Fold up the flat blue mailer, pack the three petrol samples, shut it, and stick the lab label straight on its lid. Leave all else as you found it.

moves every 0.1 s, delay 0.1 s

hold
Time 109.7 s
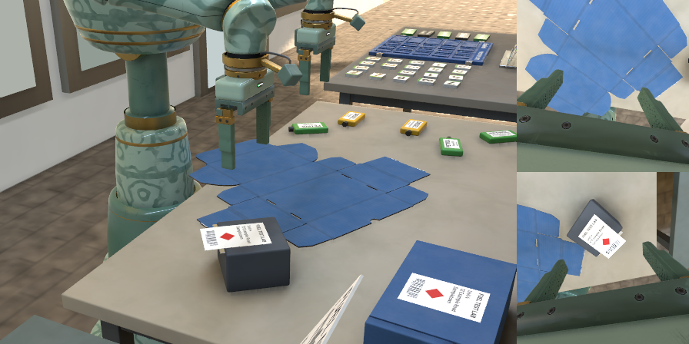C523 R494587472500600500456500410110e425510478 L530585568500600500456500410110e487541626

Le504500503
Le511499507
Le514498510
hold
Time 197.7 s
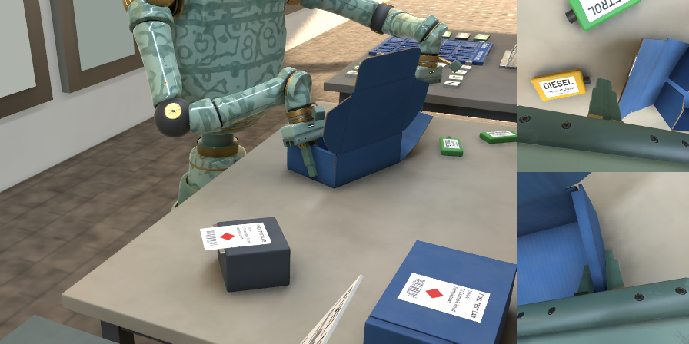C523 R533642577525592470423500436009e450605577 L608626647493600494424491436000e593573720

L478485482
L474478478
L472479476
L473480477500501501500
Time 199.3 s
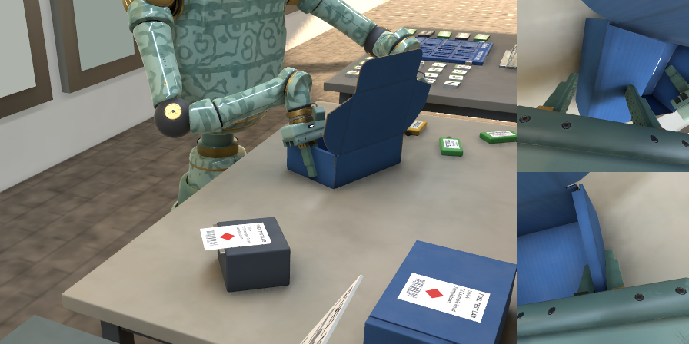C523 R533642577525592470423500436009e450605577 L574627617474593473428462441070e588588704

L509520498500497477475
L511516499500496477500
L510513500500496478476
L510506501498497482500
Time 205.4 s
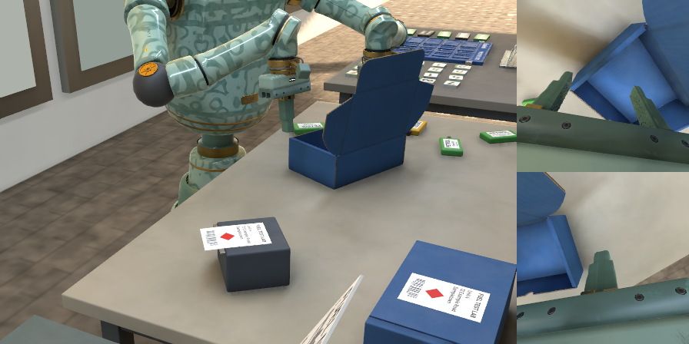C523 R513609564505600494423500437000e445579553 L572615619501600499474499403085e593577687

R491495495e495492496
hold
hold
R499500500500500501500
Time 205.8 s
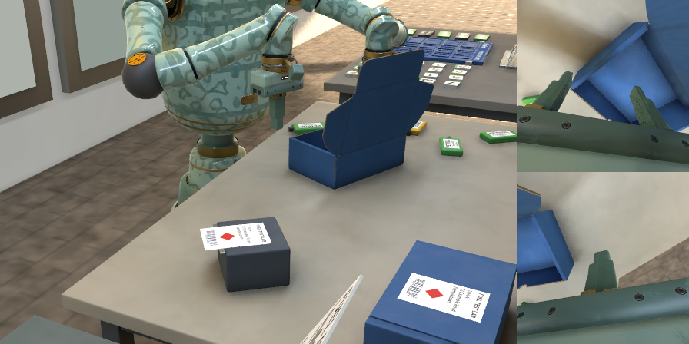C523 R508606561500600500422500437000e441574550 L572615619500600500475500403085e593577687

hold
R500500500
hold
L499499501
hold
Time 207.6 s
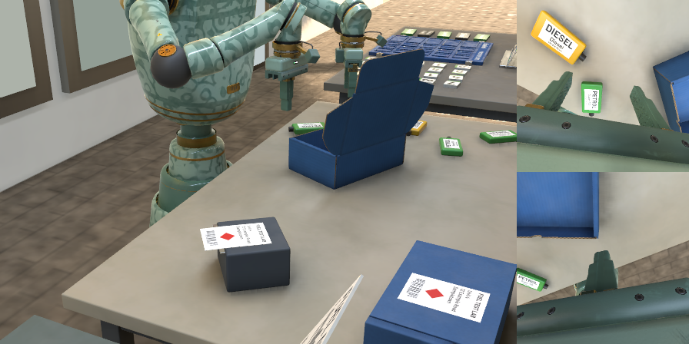C523 R515606594500600499439499421000e453574567 L564615666500600499498499400085e569577736

hold
hold
hold
hold
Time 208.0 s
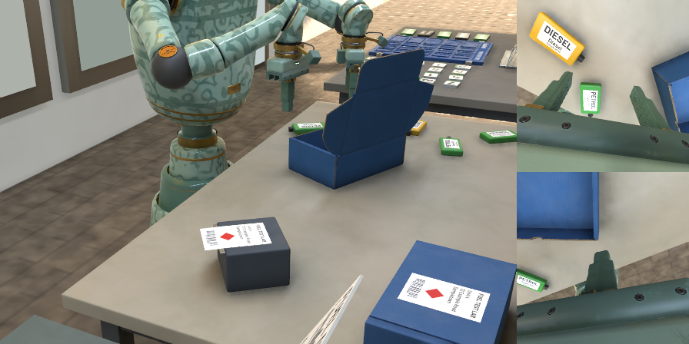C523 R515606594500600500439500421000e453574567 L564615665500600500498500400085e569577735

L482503503500497500500
L463507506500494500500
L457508507500493500500
L458508506500493500500
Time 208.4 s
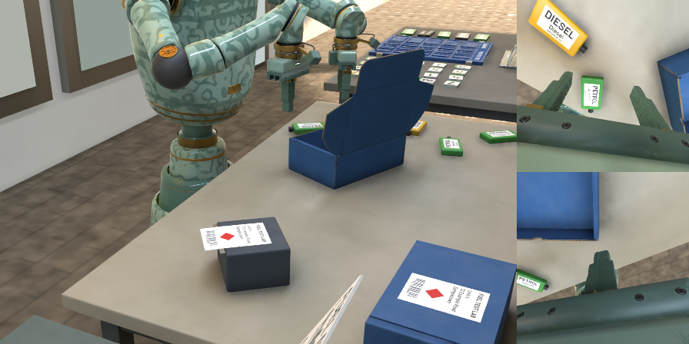C523 R516607594500600500439500421000e453574567 L557617666500600500502500400085e569577736

L463507505501493500500
L467506504501494501500e505489491
L473505504500496501500e512471490
L487502503e510475494
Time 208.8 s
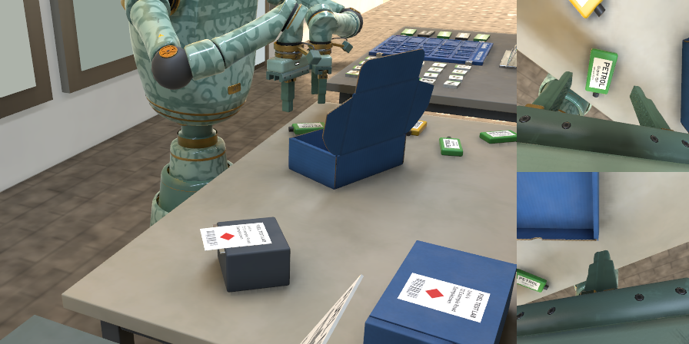C523 R516607594500600500439500421000e453574567 L540620668500600500513500401085e570576733

hold
L500499500
hold
L500504500
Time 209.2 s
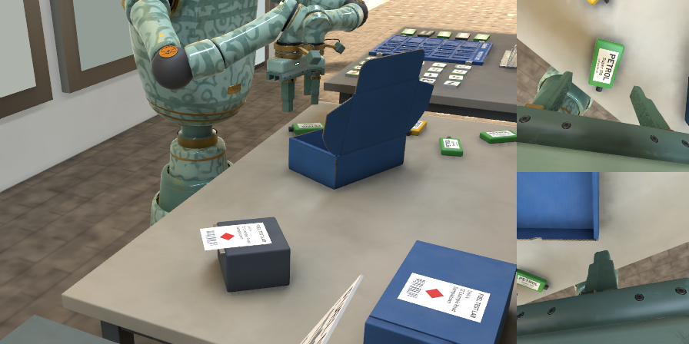C523 R516607594500600500439500421000e453574567 L536621669500600500514500401085e572570731

L500517499
L499527498500500500495
L498530498
L499529498
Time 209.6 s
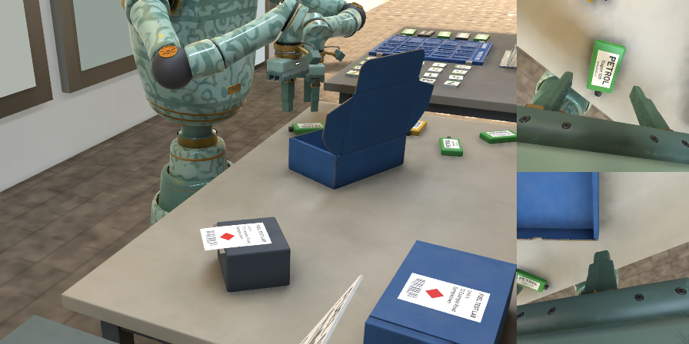C523 R516607594500600500439500421000e453574567 L536628668500600500514500401080e570574732

L499529499
L500526500
L500518500
L499510500
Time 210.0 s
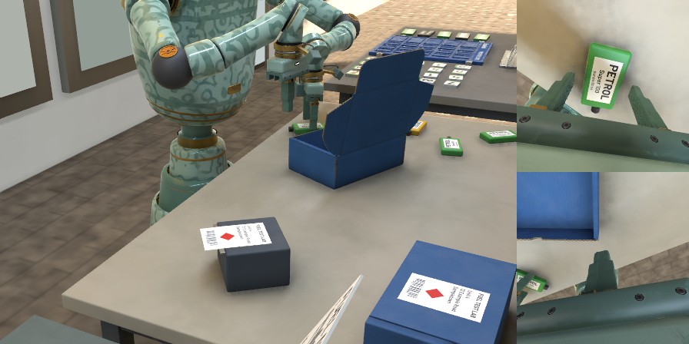C523 R516607594500600500439500421000e453574567 L536641667500600500514501401080e567582733

L499504501
hold
hold
L500499500500500500471
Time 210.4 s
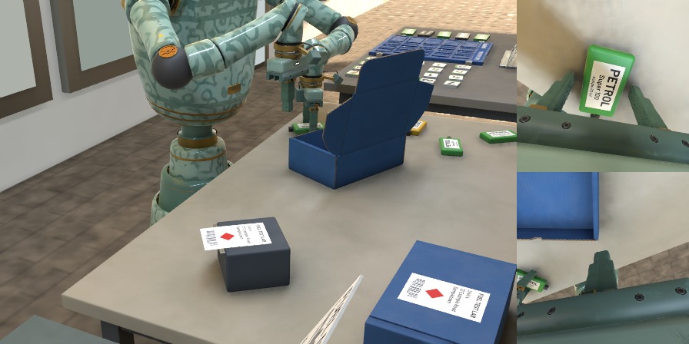C523 R516607594500600500439500421000e453574567 L536644667500600500514500401080e566584733

hold
hold
L500500500500500500493
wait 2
L501476498500506500504
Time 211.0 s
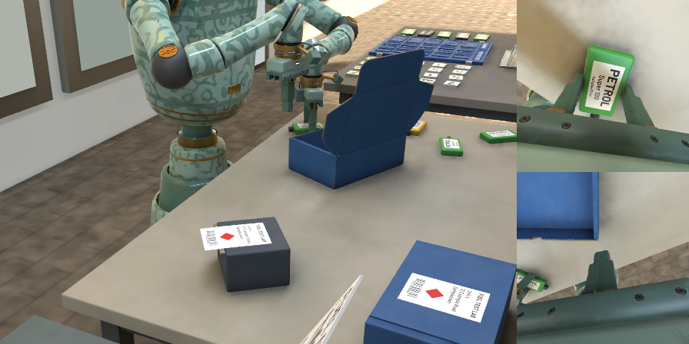C523 R516607594500600500439500421000e453574567 L536644667500600500514500401055e566584733

L503454495500513500500e512476491
L505451490500523500500e512475487
L507457485500534500500e510477483
L510461482500542500500e507480482
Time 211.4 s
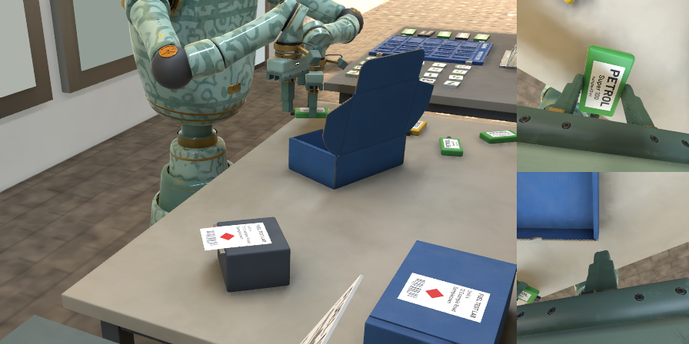C523 R516607594500600500439500421000e453574567 L538629665500600500494500400055e570576730

L510466482500543500500e504484483
L505480489500527500500
L501493497500509500500
hold
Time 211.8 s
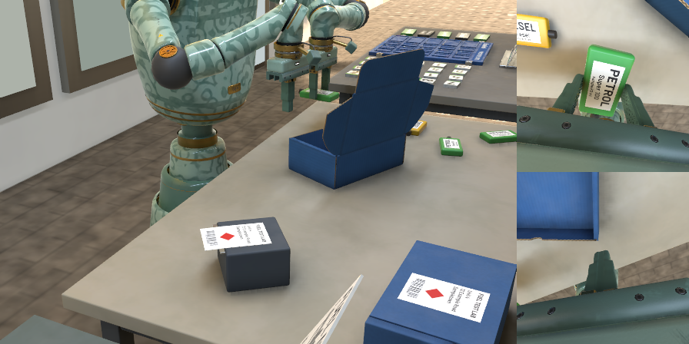C523 R516607594500600500439500421000e453574567 L541615658500600500442500418055e572569723

hold
hold
hold
B501501498
B505504491
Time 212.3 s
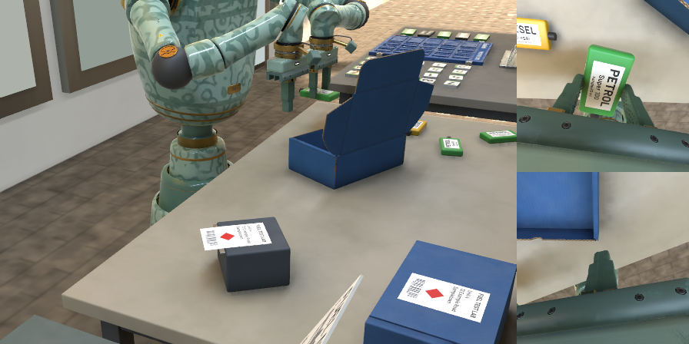C523 R516607594500600500439500421000e453574567 L541615658500600500441500419055e572569723

B510507482
B515510473
B519513467
B521515462
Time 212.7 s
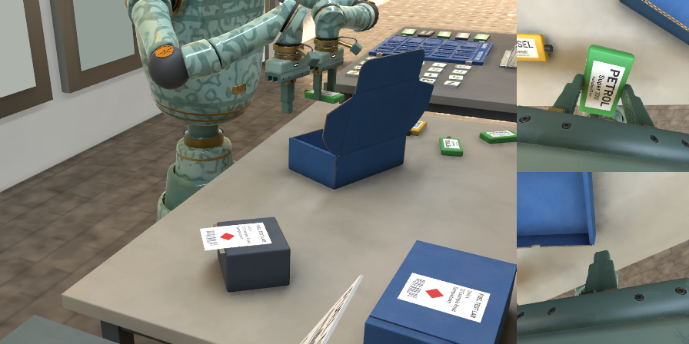C523 R515607589500600500434500425000e451574567 L545615652500600500436500423055e578569717

B523516459
B523516458
B522515460
B519514465
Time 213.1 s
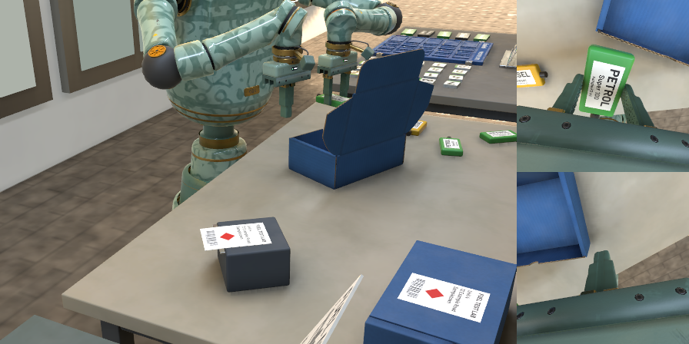C523 R514607582500600500425500434000e447574567 L551615640500600500427500432055e592569700

B516511472
B512508480
B506505488
hold
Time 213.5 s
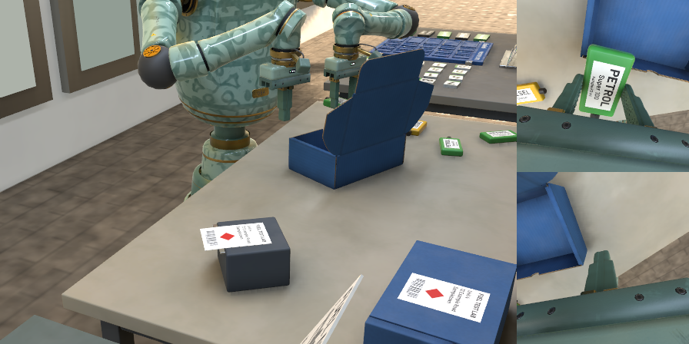C523 R513607576500600500420500440000e445574568 L555615632500600500422500437055e601569687

hold
hold
L500500500
hold
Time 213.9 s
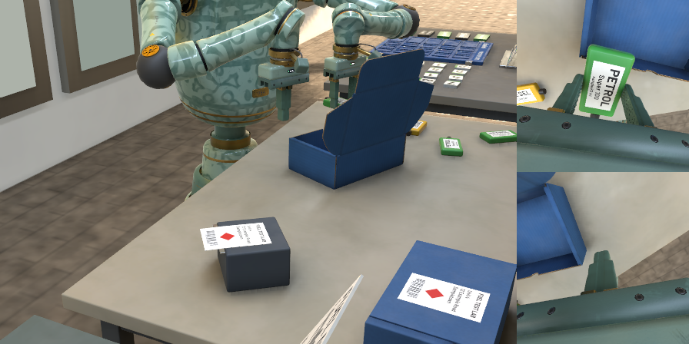C523 R512607577500600500420500440000e444574568 L555615632500600500422500438055e602569686

hold
hold
L494500480499500501500
L488501460498500502500
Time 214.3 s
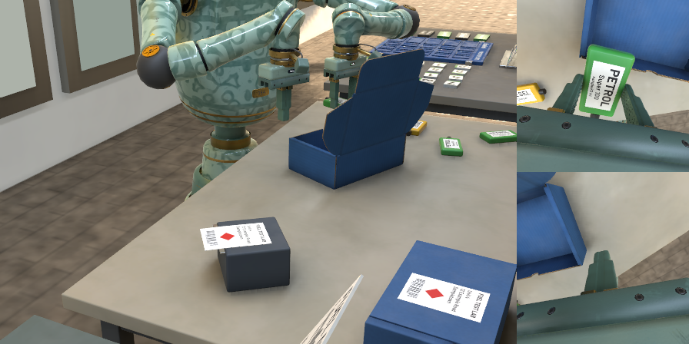C523 R513607577500600500420500440000e445574568 L554615631500600500422500438055e602569686

L486500452498500502500
L486500452497500502500e476508469
L486500453496500503500e474509471
L486500454496500503500e473506471
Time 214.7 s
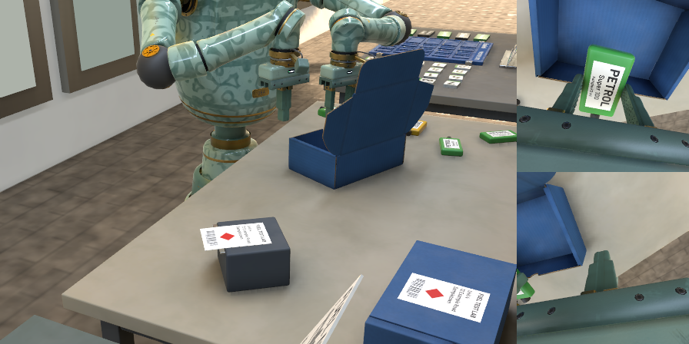C523 R512607577500600500420500440000e445574568 L548616610496600498422495438055e593571672

L486501453497500502500e471504471
L487501456497500502500
L491499473
hold
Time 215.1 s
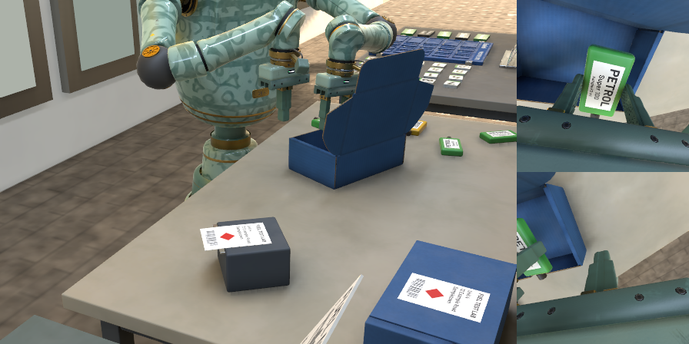C523 R512607576500600500420500440000e445574568 L543616591492600495422490438055e580573659

L500499500
hold
L499503500
L497519499
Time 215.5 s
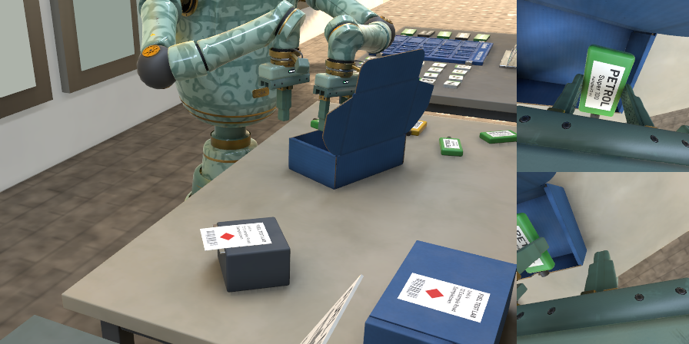C523 R513607577500600500420500440000e445574568 L543616590492599494422490438055e579573658

L496536498
L496544497
L496543497
L497533498499500500500
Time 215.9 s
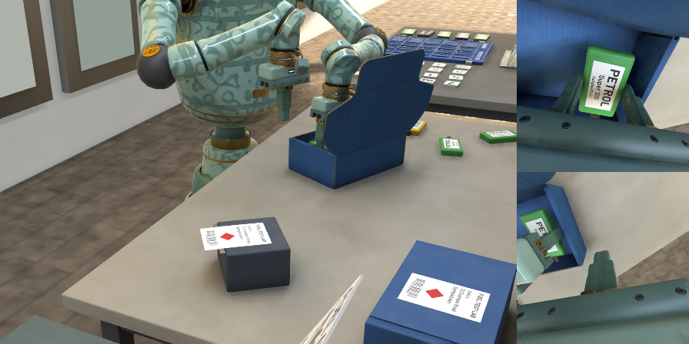C523 R513607577500600500420500440000e445574568 L541632589492600494422490438055e574580659

L497522499
L498513500
L499507500500500500510
L500502500500500500507
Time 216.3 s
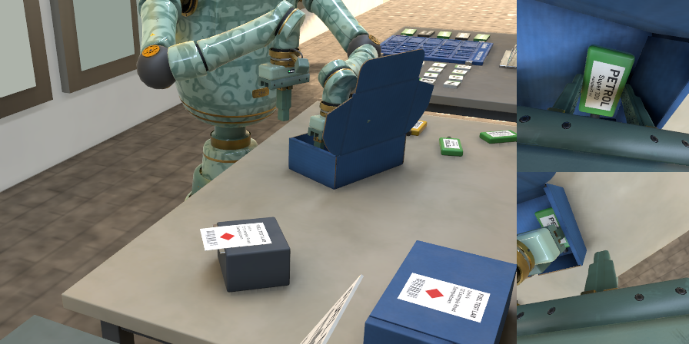C523 R513607577500600500420500440000e445574568 L541641588492599494422490438055e570585660

hold
hold
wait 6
L500474501
L501450501
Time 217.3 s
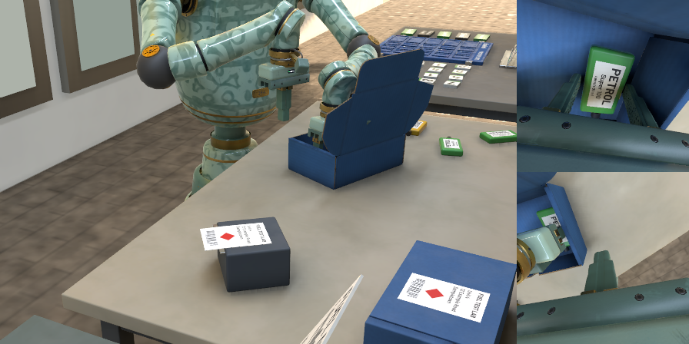C523 R512607577500600500420500440000e445574568 L541642588492599494422490438062e570585660

L506448505500502500500
L513457511500504500503
L525471520500508499500
L535484529501511498504e530495525
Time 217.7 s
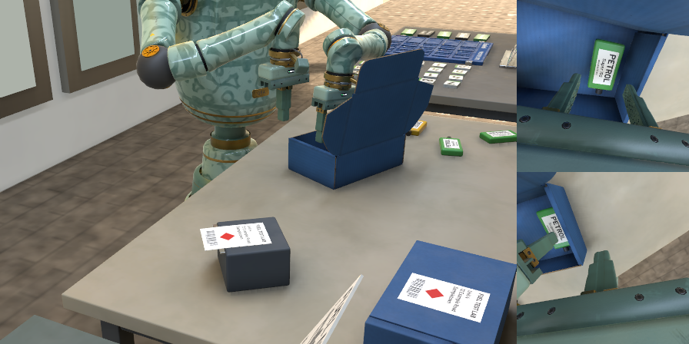C523 R512607577500600500420500440000e445574568 L543621591492599493421489440065e578576660

L542493535501513498500e531500533
L545497537501514498505e530501538
L547498538501514498500e528501541
L546498539501514498504e525500542
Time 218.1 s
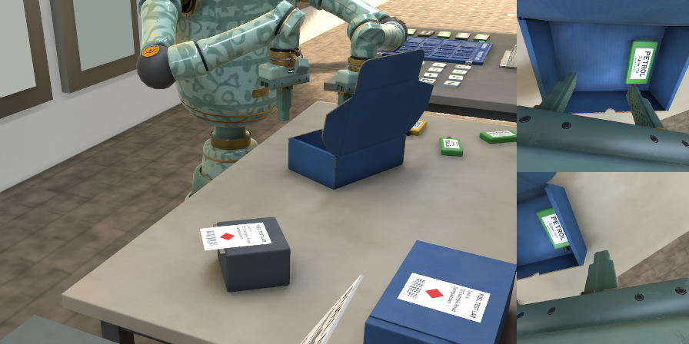C523 R513607577500600500420500440000e444574568 L561617605494600494411492456074e592575674

L546498539501514498500e522499542
L546498538501514498504e518498542
L547499537501514498500e514497541
L548500534501514498500e511497537
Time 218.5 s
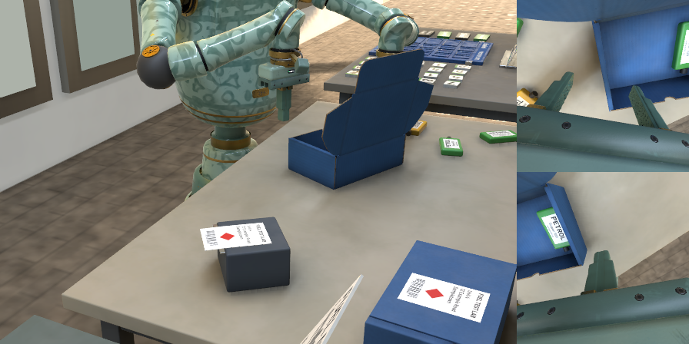C523 R513607577500600500420500440000e444574568 L581616621496600496403495476082e601575693

L550501525501514498500e507499527
L552503514501514498500
L554506503501514498500
L556508495501514498503
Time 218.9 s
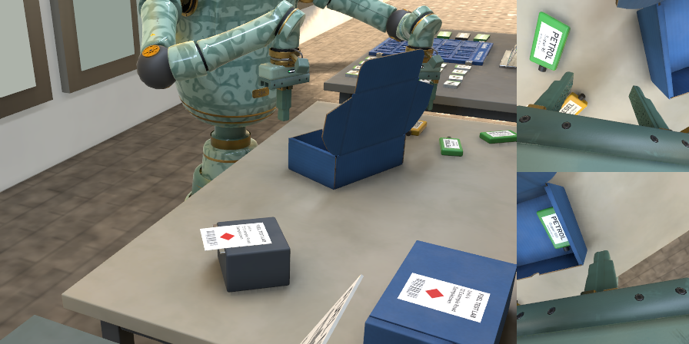C523 R513607577500600500420500440000e445574568 L603617632497600498400497497082e605575705

L557508491501514498500
L553507490501512497500
L532504494501508497500
L510500498500503498500
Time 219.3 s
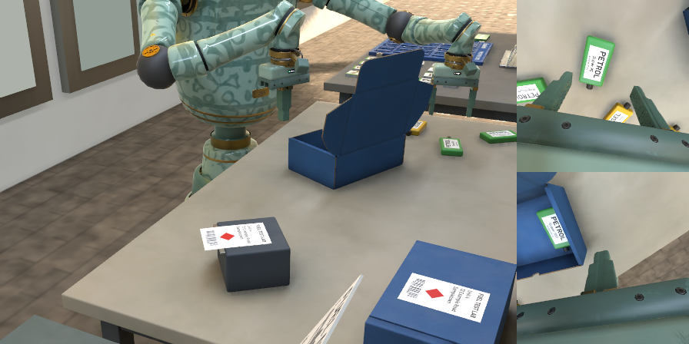C523 R513607577500600500420500440000e445574568 L628621629499600500402499518085e603575697

hold
hold
hold
L500500500
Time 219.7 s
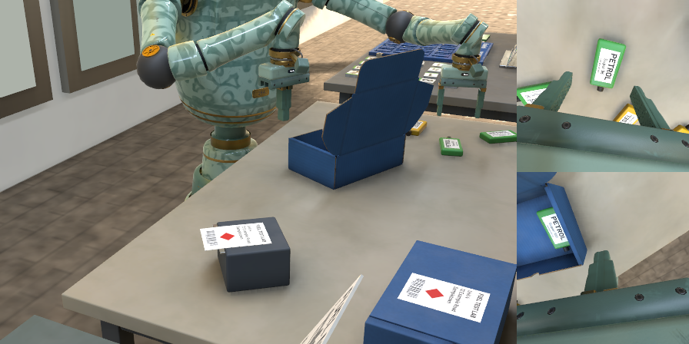C523 R513607577500600500420500440000e445574568 L631621629500600500402500521085e603574696

hold
hold
L498513501
L496526501500500500495
L495530502
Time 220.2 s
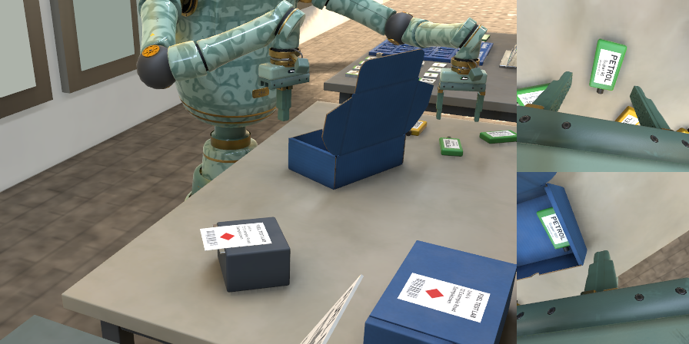C523 R512607577500600500420500440000e445574568 L630625629500600500402500520085e602575696

L496529502
L498529501
L499528501
L499521501
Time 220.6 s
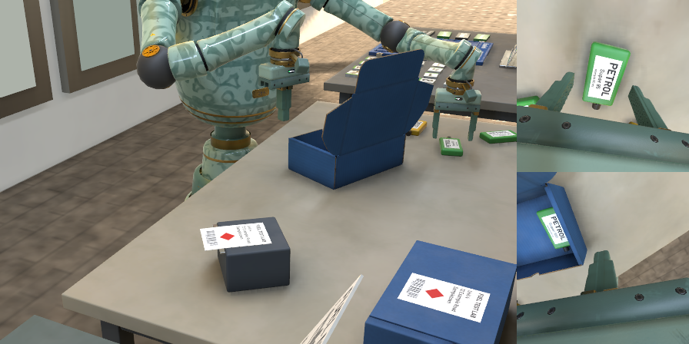C523 R513607577500600500420500440000e445574568 L629638629500600500402500520080e599581696

L500512500
L500505500
hold
hold
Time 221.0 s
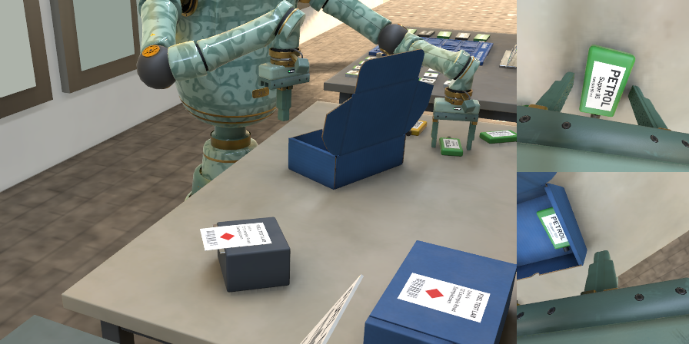C523 R513607577500600500420500440000e445574568 L629643629500600500402500520080e598584695

L500499501500500500470
hold
hold
hold
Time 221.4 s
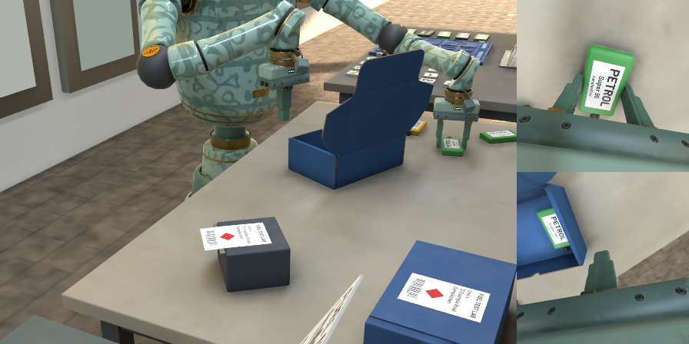C523 R513607577500600500420500440000e445574568 L629643630500600500402500520055e598584695

hold
L499499500500500500493
L499499500500500500504
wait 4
L495478501500499500500
L489458502500496500500
L477457505500491499500
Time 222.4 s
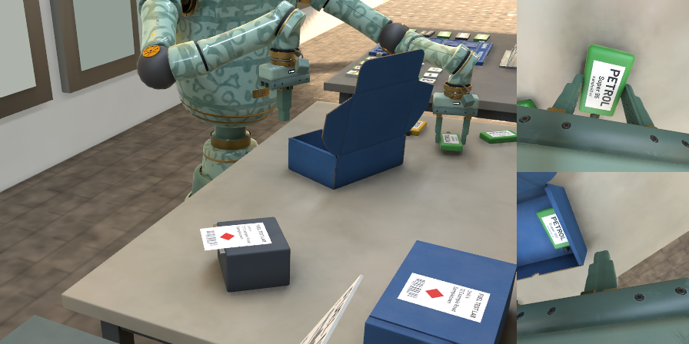C523 R513607577500600500420500440000e445574568 L627637630500600500402500519055e599583696

L465464506501487499500
L456471508502484499500
L451474507501482499500
L449478503501481499500
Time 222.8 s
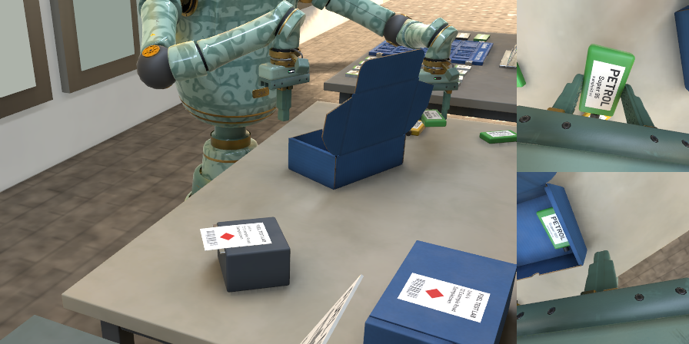C523 R513607577500600500420500440000e445574568 L611622632503600501400503498055e603578703

L450483496502480499500
L453489484501480499500
L454494474501481498500e492494463
L455497468501481498500e487496456
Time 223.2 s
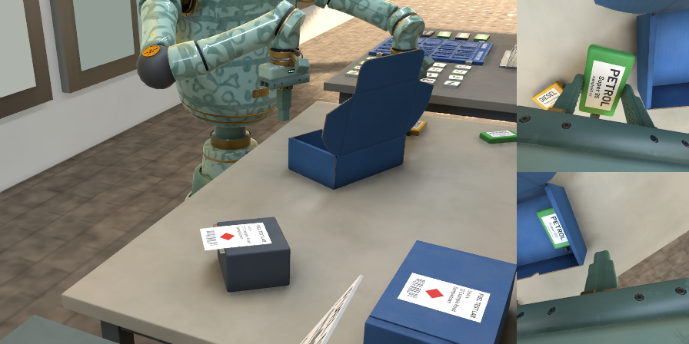C523 R513607577500600500420500440000e445574568 L590616628505600504405506469055e604572698

L456498466500481497500e483494454
L456499465499481497500
L459499468499483498500
L475499481500490499500
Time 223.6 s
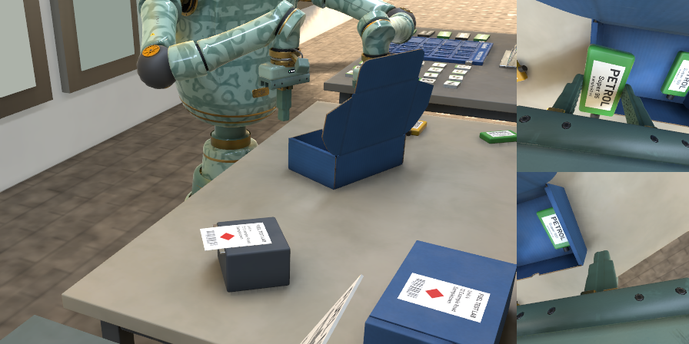C523 R513607577500600500420500440000e445574568 L571616613508599506419510443055e597569677

L492499494
L500499500499499500500
hold
hold
